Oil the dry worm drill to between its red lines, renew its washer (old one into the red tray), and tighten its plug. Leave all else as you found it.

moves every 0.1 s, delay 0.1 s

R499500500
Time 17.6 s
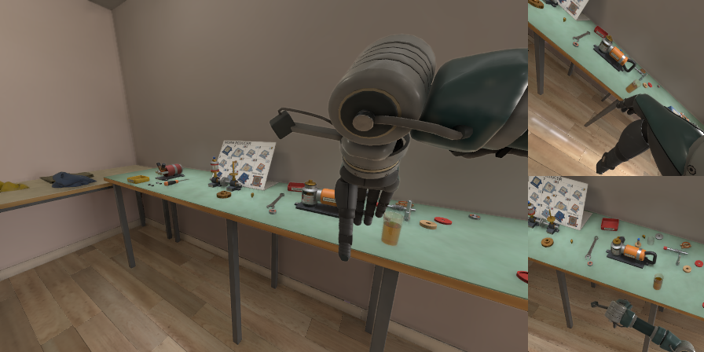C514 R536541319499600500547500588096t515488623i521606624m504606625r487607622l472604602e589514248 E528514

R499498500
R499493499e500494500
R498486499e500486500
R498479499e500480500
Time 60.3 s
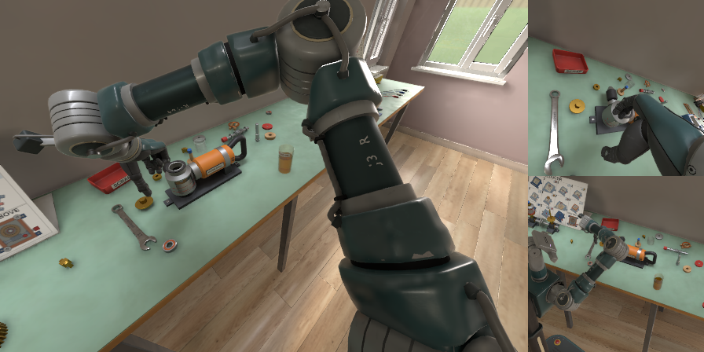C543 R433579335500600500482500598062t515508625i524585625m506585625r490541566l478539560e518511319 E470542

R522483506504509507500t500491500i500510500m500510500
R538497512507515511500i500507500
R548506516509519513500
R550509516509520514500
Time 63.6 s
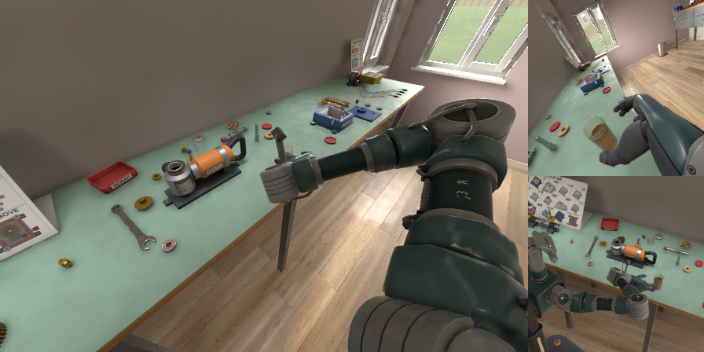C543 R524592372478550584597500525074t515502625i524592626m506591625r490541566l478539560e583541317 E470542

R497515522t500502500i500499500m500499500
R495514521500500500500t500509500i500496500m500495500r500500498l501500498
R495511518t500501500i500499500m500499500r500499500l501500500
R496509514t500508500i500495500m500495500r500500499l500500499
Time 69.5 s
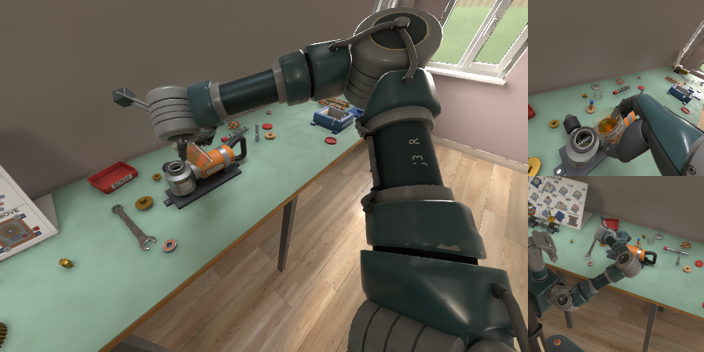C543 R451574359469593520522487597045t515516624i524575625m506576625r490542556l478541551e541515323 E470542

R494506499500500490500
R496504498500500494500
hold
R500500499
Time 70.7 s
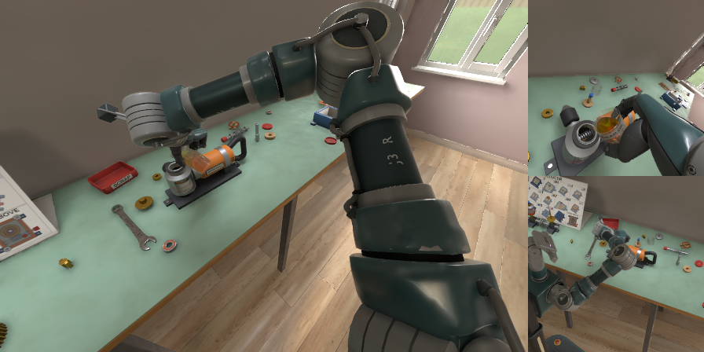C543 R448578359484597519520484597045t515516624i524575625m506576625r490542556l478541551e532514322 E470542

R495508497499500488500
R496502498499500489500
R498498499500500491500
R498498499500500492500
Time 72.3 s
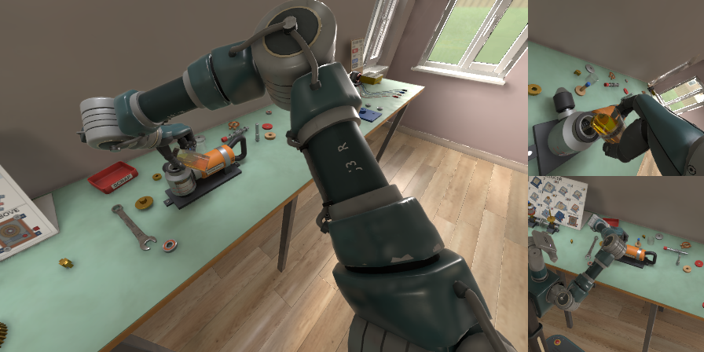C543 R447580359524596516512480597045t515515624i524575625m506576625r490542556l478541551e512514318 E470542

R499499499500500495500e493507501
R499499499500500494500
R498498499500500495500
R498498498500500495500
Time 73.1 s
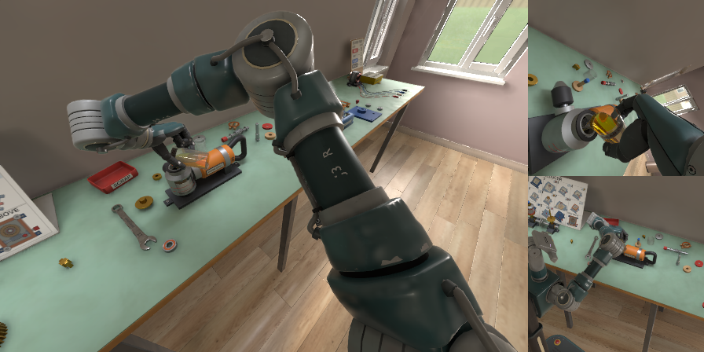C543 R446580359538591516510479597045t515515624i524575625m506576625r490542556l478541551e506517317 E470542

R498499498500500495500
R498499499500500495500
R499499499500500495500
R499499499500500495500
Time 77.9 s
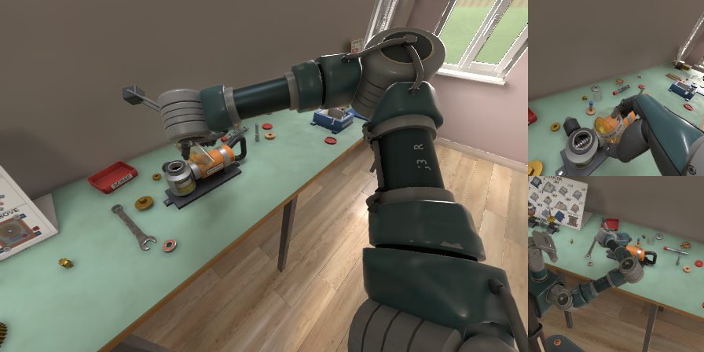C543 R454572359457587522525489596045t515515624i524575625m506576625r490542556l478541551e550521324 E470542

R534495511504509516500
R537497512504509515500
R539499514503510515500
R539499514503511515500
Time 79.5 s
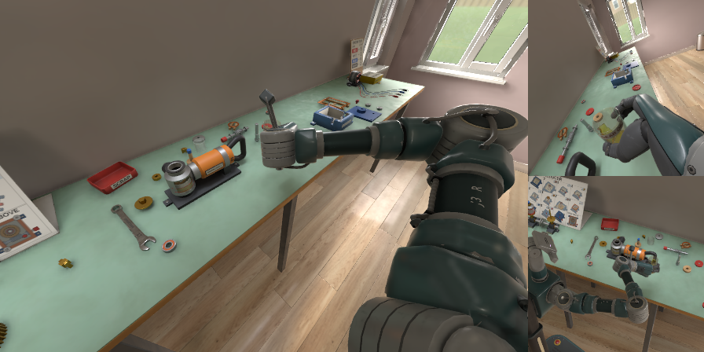C543 R511576383459550576588500548045t515516624i524575625m506576625r490542556l478541551e586542315 E470542

R521528508500515500500
R516539506500511500500
R509541503500507500500
R504537500e490509507
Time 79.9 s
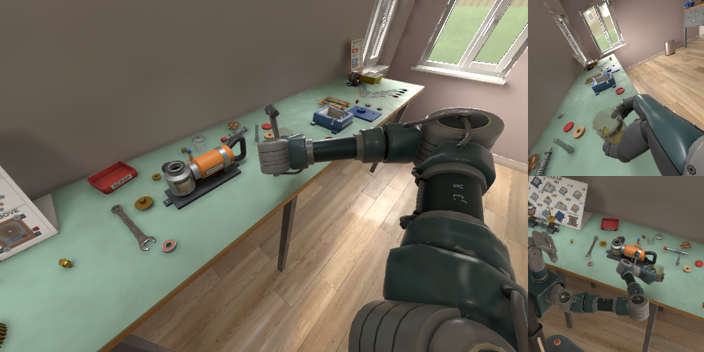C543 R520588387476550583596500528045t515515624i524575625m506576625r490542556l478541551e582546319 E470542

R500528498
R499519498
R500510498
R500503499t501518497i499491499m500491498r500501500
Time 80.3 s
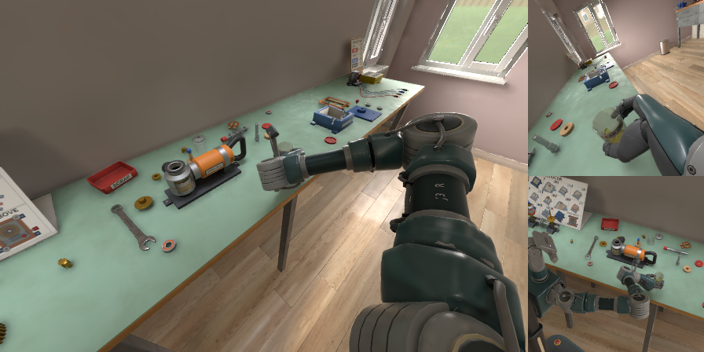C543 R522600387478550584597500525045t515515624i524575625m506576625r490542556l478541551e579548321 E470542

R499500499t500506500i500497500m500497500
R499500499t500499500i500501500m500501500r500499500
Rt500499500i500501500m500501500r500499500
Rt500499500i500502500m500502500
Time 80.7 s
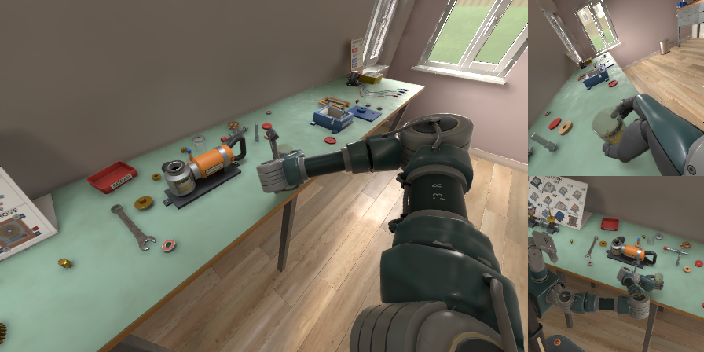C543 R522602387478550584597500525047t515514625i524576626m506576625r490543556l478541551e578549321 E470542

Rt500498500i500502500m500502500
Rt500495500i500506500m500506500r500500501l500499501
Rt500490500i500511500m500511500r500498503l501497503
Rt500492500i500511500r500499506l501498505
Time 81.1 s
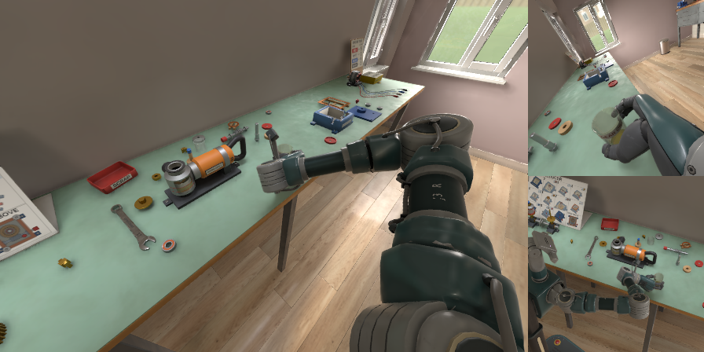C543 R522602387478550584597500525052t515512625i524579626m506579625r490542556l478541551e578549321 E470542

Rr500499504
Rt500499500r500500503
Rr500500502l500500502
Rr500500502
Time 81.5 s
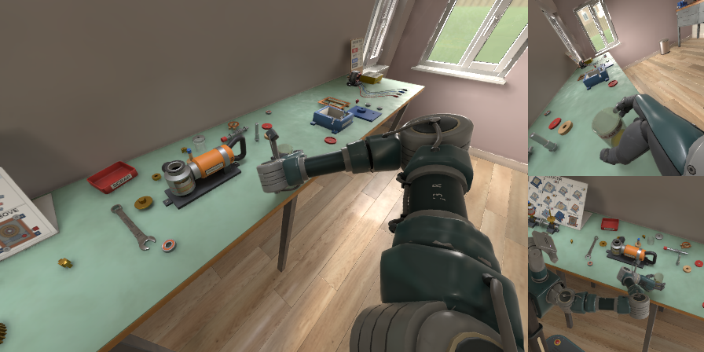C543 R522602387478550584597500525070t515504625i524589626m506589625r490540561l479539556e578549321 E470542

Rr500500502l500500502
Rr500500502
Rr500500502l501500502
R500500498r500500502
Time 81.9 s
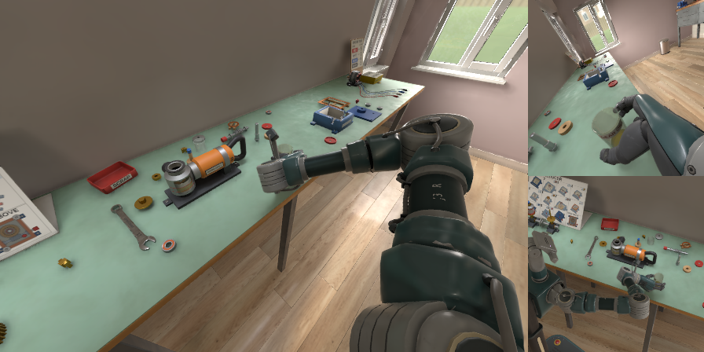C543 R522602387478550584597500525070t515504625i524589626m506589625r490540564l478539558e578549321 E470542

hold
hold
hold
hold
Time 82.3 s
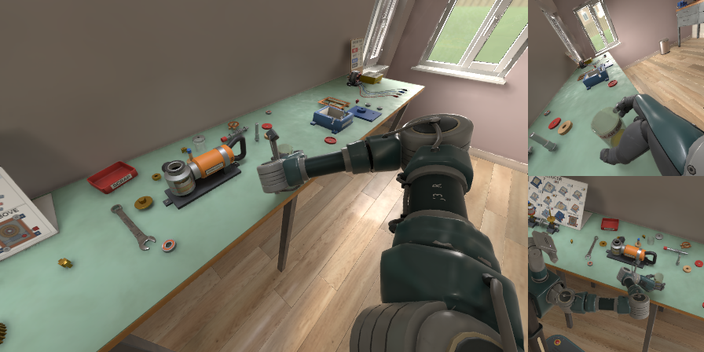C543 R522602387478550584597500525070t515504625i524589626m506589625r490540566l479539559e579549321 E470542

R499499499
hold
hold
hold
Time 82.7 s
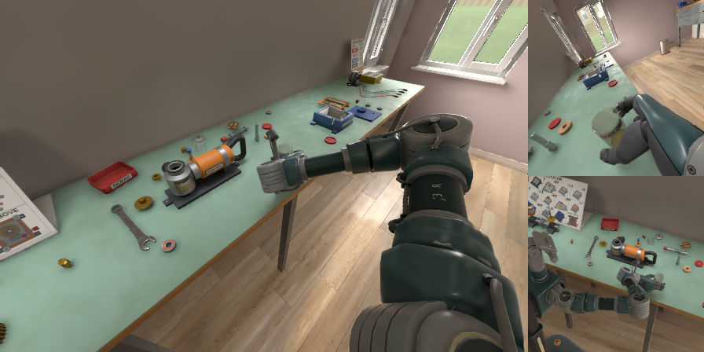C543 R522602387478550584597500525070t515504625i524589626m506589625r490540566l479539559e578549321 E470542

R501494494t500498500i500502500m500503500
R503489487
R505483478
R507477472
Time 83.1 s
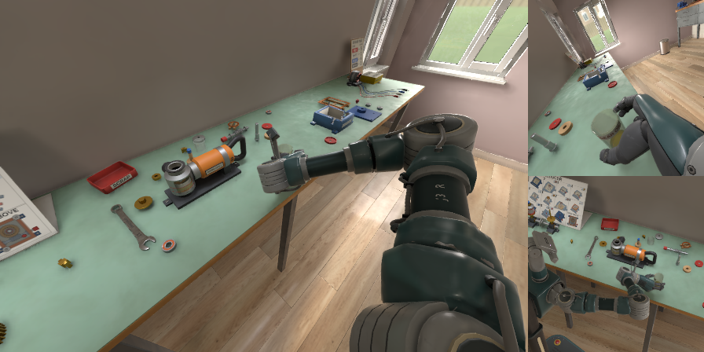C543 R522600385478550584597500525073t515503625i524591626m506591625r490540566l479539559e580549320 E470542

R503471472500499499500
R496468476498497497500
R480469484495493494500
R465474490491489491500e483479508
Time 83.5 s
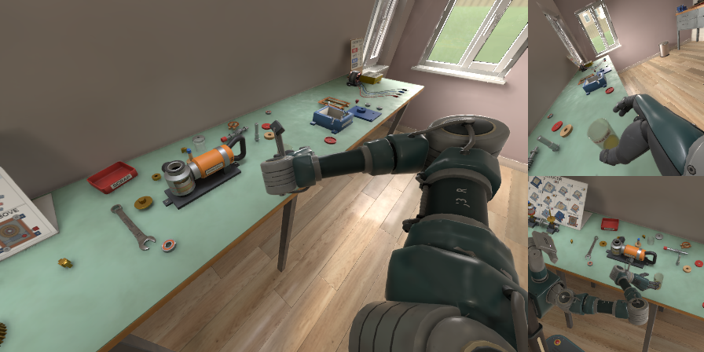C543 R523589375477551583596499527074t515502625i524591626m506592625r490540566l479539559e585547316 E470542

R453482492489486488500e471476514
R448489491488484487500e465477515
R446492491488484487500
R446492491487484487500
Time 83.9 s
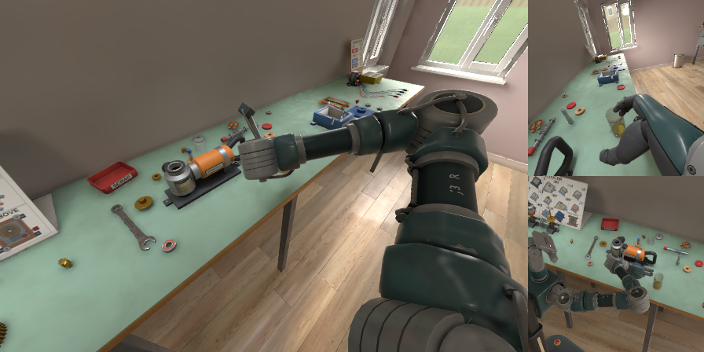C543 R505582370472567569588490546074t515502625i524591626m506592625r490540566l479539559e575537322 E470542

R446492491487483487500
R446493491487483487500
R446493491487483487500
R445493491487483486500
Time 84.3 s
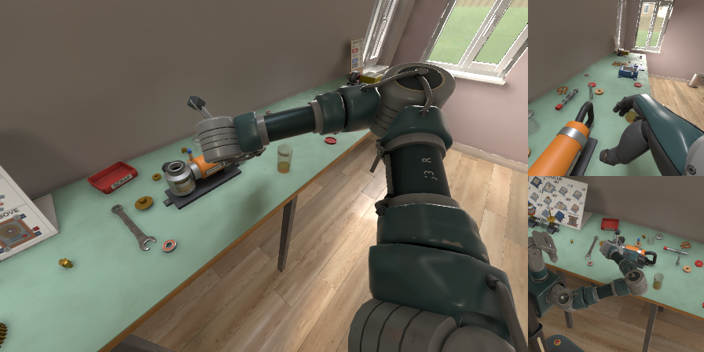C543 R482579367473584547572486567074t515502625i524591626m506592625r490540566l479539559e557530326 E470542

R445493491488483487500
R445494491488483487500e452489499
R445494491487483487500
R445493491488484487500t500501500i500498500m500498500
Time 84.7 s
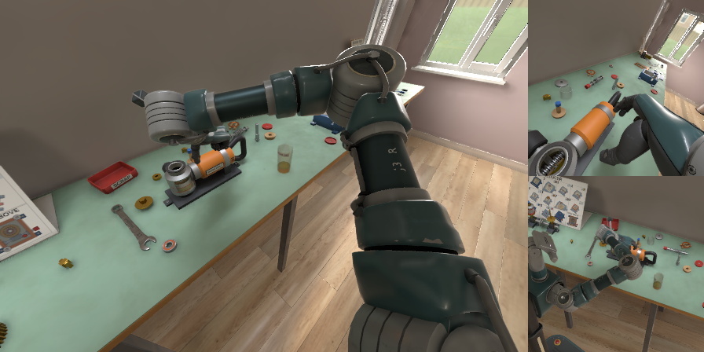C543 R460577363482595524551488585074t515502625i524591626m506592625r490540566l479539559e537524327 E470542

R450497492489485488500t500502500i500499500
R457503493490487490500t500509500i499495500m500495499r500500498l500500499
R475511495494492494500t500499500i499500500m500499500r500500501l500500501
R491515497t500507500i499495500m500496500r500500499l500500499
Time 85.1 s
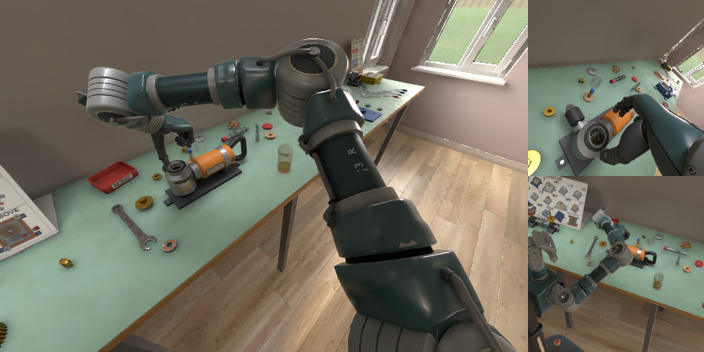C543 R439577359496600504530498595070t515505625i524590626m506589625r490540565l479539559e517524325 E470542

R500511499t500497500i500501500m500501501r500500501l500500501
Rm500501500
hold
hold
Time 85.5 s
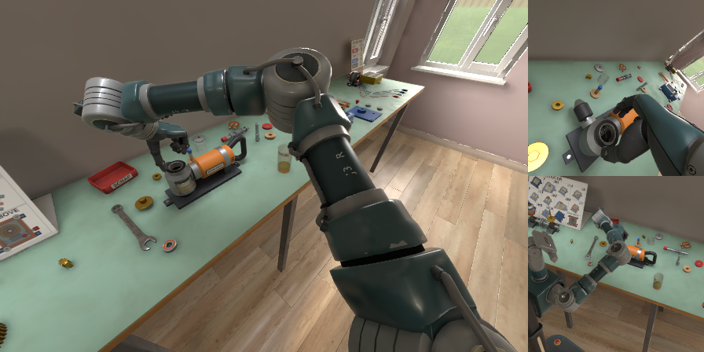C543 R437581359497600502527499596067t515506625i523588626m506588625r490540566l479539559e514526325 E470542

hold
hold
hold
R500506498t500499500
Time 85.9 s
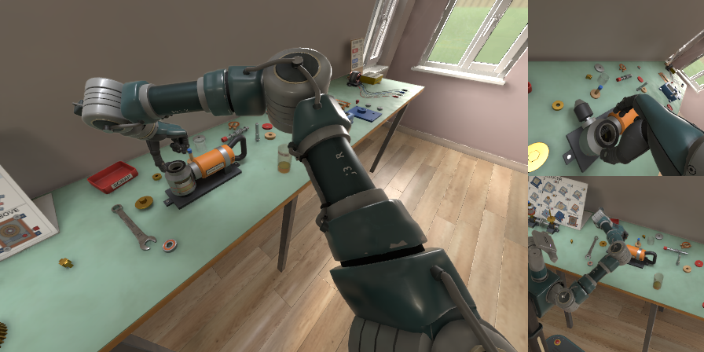C543 R437581359497600502527498596069t515505625i523589626m506589625r490540566l479539560e514526325 E470542

R500511497t500502500i500498500m500498500r500500499l500500499
R500513497t500500499r500500501l501500500
R500511498i500499500m500499500r500500501
R500508499t500503500i500498500m500497500r500500498l500500499
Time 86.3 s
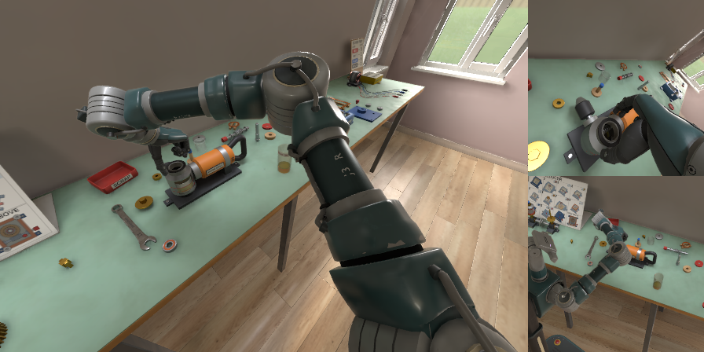C543 R437585358497600502527498596067t515505625i523587626m506588625r490540566l478539559e514528326 E470542

R500504499t500501500i501500500m500499500r500500499l500501500
Rm501500500r500501500l500501500
Ri500501500m500501500r500500501l500500501
R500500499t500503500i500498500m500497500
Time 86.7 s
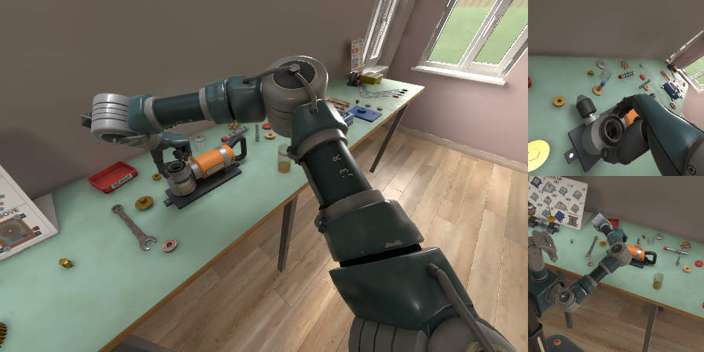C543 R437587359497600502527498596065t515506624i524587626m506586625r490540565l479539559e514529326 E470542

Rt500505500i500495500m500495500
Rt500505500m500495500
Rt500505500i500495500m500495500
Rt500501500i500499500m500499500
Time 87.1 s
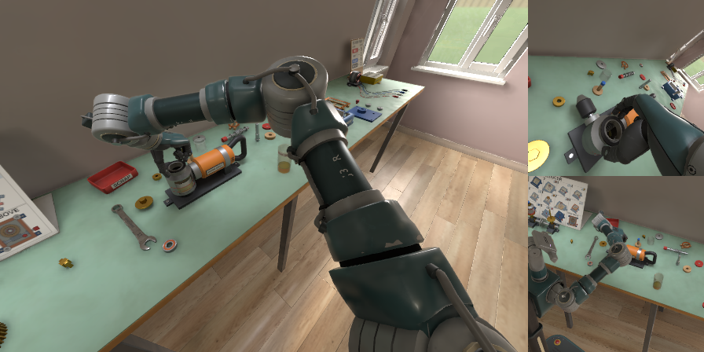C543 R437587359497600502527498596058t515510624i524583626m507583625r490540566l478539560e514529326 E470542

Rt500504500i500498500m500498500r500500498l501500498
Rt500504500r500500497
R499500498t500505500i500498500m500498500l501500497
Rm500497500r500500497
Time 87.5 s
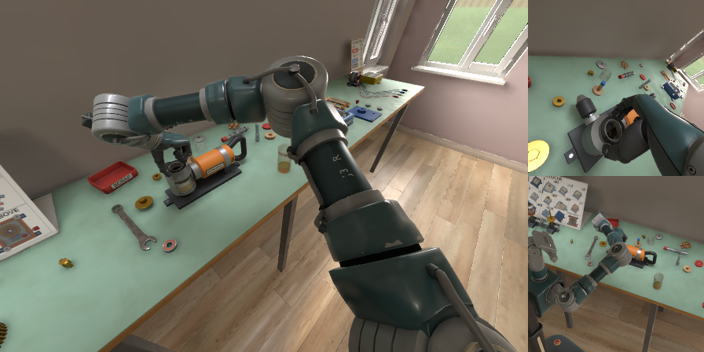C543 R437587359497600502527498596053t515513624i524581626m506581625r490540564l479539558e514529326 E470542

Ri500498500r500501498l500500498
Rm500496500r500501498l500501498
Rt500504500
hold
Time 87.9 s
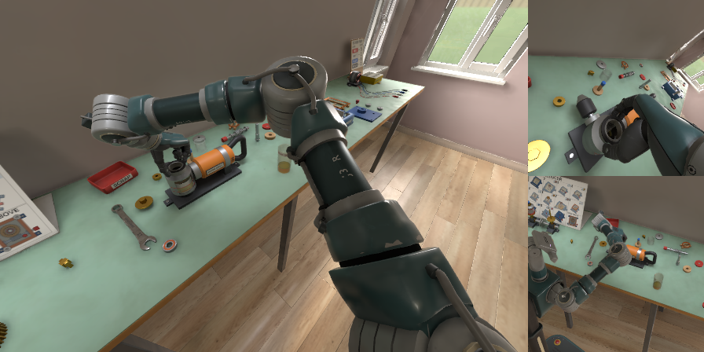C543 R437587359497600502527498596052t515513625i524580626m506581626r490541562l479539556e514529326 E470542

hold
R500497499
R500494499
R500488499
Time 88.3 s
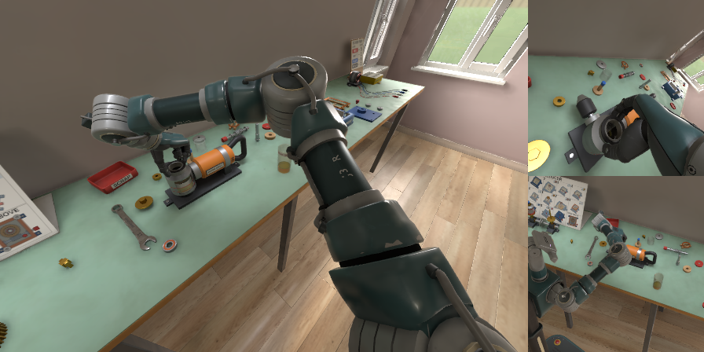C543 R437587359497600502527498596052t515513625i524580626m506580626r490541561l479540555e514529326 E470542

R500483498
R500478498
R500477498
R499484499
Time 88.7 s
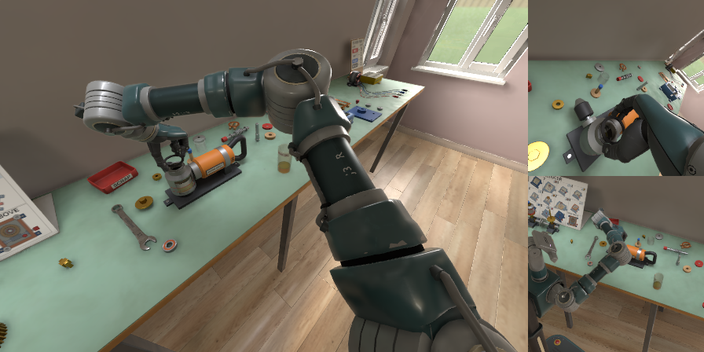C543 R437581359497600502527498596052t515513625i524580626m506580626r490541561l479540555e514526325 E470542

hold
hold
hold
R500499498
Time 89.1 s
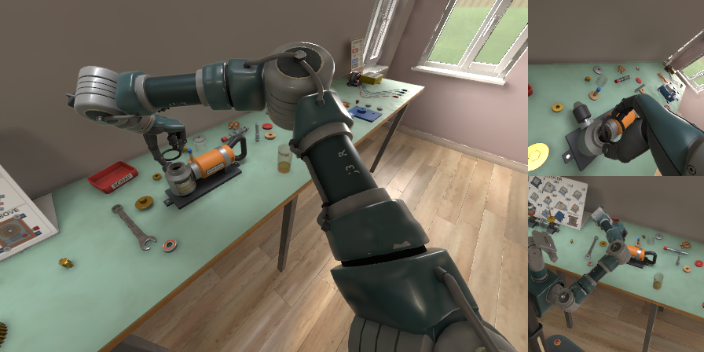C543 R437577359497600502527498596052t515513625i524580626m506580626r490541561l479540555e514524324 E470542

hold
hold
hold
hold
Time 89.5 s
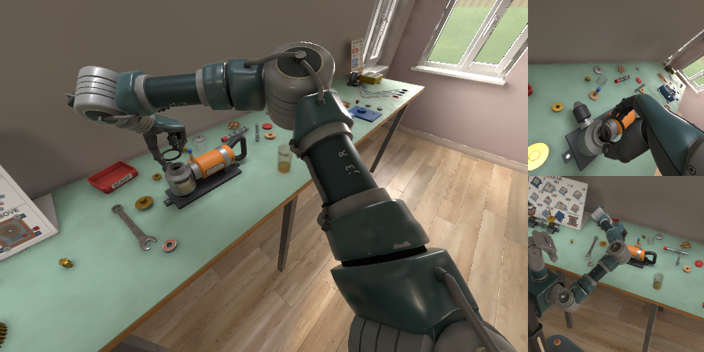C543 R437577359497600502527498596052t515513625i524580626m506580626r490541561l479540555e514524324 E470542

B503502504
B512507517
R499500498 B524515534
B534523549
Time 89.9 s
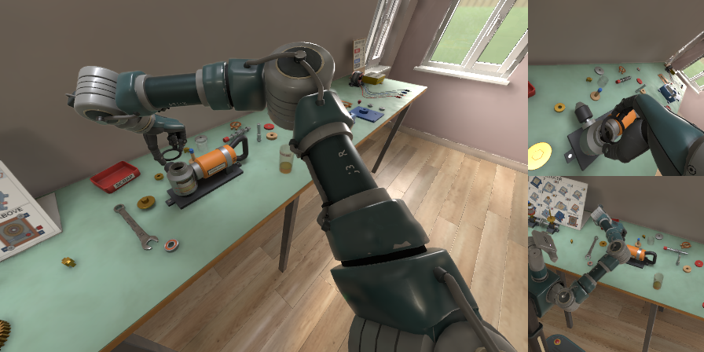C543 R437576359497600503527498596052t515513625i524580626m506580626r490541561l479540555e513524325 E470542

B540528558
R498500499 B541529560
B538526555
B529520543
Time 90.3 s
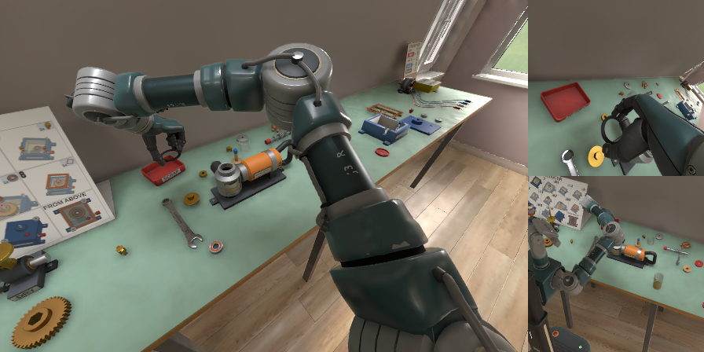C543 R436577358498600502527499596052t515513625i524580626m506580626r490541561l479540555e514524324 E470542

B518512526
hold
hold
hold
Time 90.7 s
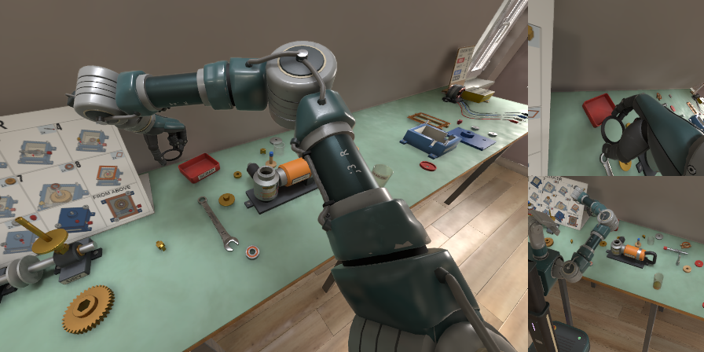C543 R438577358498600503528498596052t515513625i524580626m506580626r490541561l479540555e516524324 E470542

hold
hold
hold
hold
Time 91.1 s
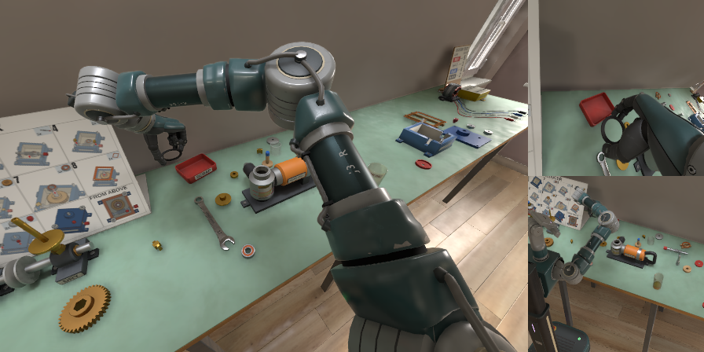C543 R437577358497600502527498596052t515513625i524580626m506580626r490541561l479540555e514524324 E470542

hold
hold
hold
R500501505500501500500
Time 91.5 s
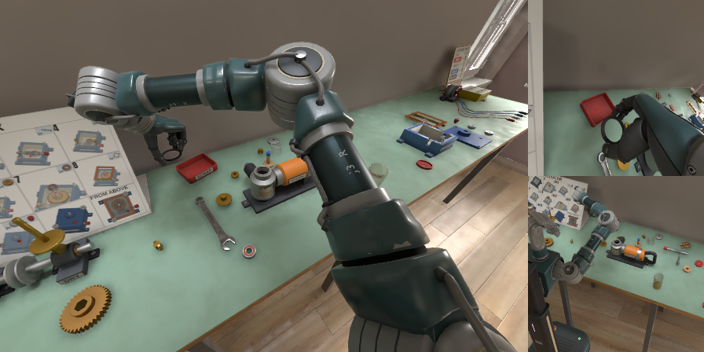C543 R437577358497600502527498596052t515513625i524580626m506580626r490541561l479540555e514524324 E470542

R500503514500503500500
R501505528500505500500
R502508538500506500500
R503512542501507500500
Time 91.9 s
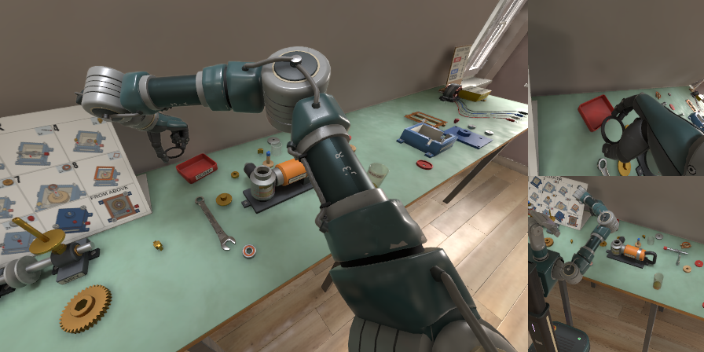C543 R437578365497600502531499595052t515513625i524580626m506580626r490541561l479540555e513526325 E470542

R502516540501507500500
R501523534501506500500
R501528527501504501500
R501524518501503501500
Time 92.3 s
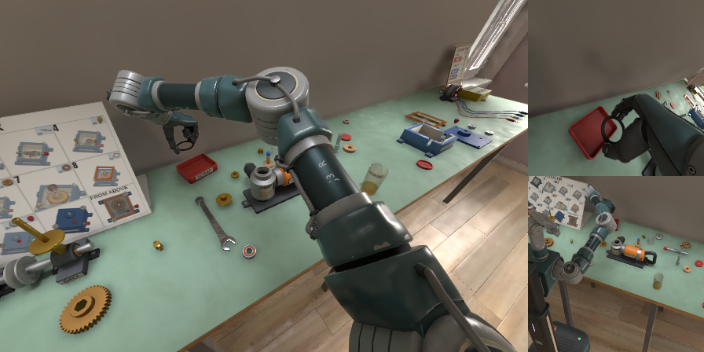C543 R439585382498600502540499592052t515513625i524580626m506580626r490541561l479540555e507533325 E470542

R502516511500502500500
R500507504
hold
hold
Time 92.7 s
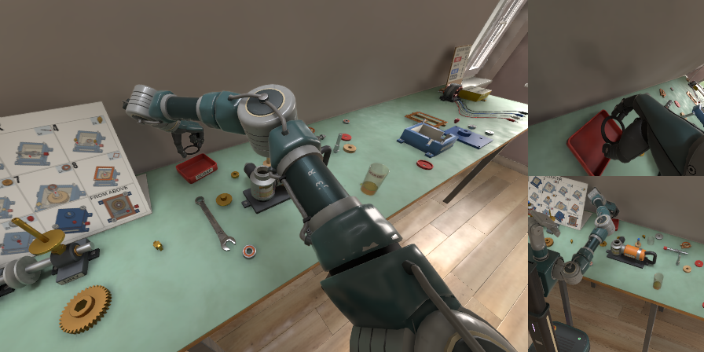C543 R439593388498600502543499590052t515513625i524580626m506580626r490541561l479540555e504539325 E470542

R500500498
hold
hold
hold
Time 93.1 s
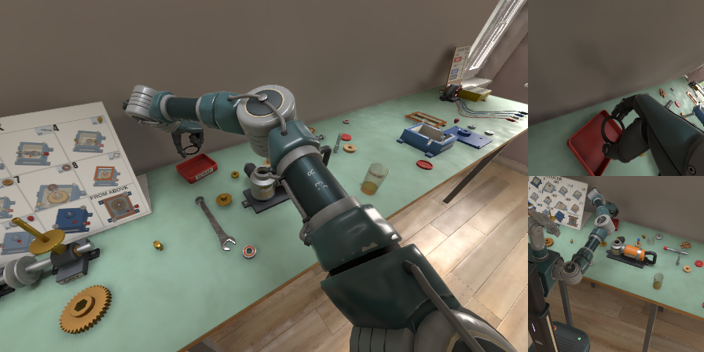C543 R439593388498600502543499590052t515513625i524580626m506580626r490541561l479540555e504539325 E470542

R501508497
R501518496
R501527495
R500531496
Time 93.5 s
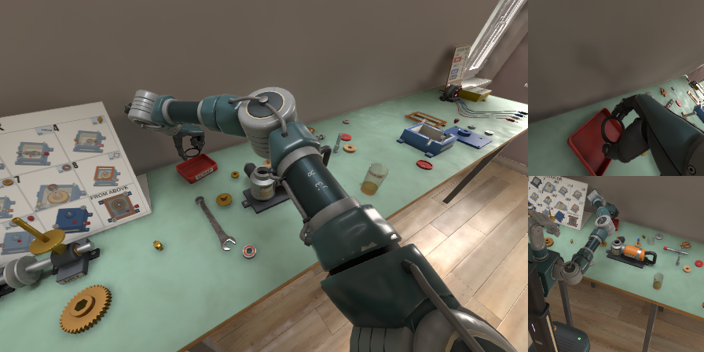C543 R439597388498600502543499590052t515513625i524580626m506580626r490541561l479540555e505540326 E470542

R500531497
R500527498
R500517498
R500509498t500504500m500497499
